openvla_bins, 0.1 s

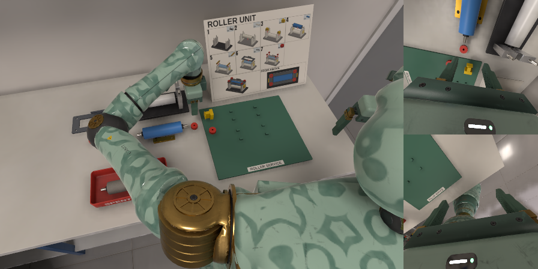R 424 -3 612, -1 53 85, 99 14 -8, 110. L -31 -103 789, 1 52 85, -22 -83 51, 56. Base. Camera 1584, 0 -53 -85

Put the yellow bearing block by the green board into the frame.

128 128 128 128 128 128 255 142 125 134 128 128 128 130 128 128 128
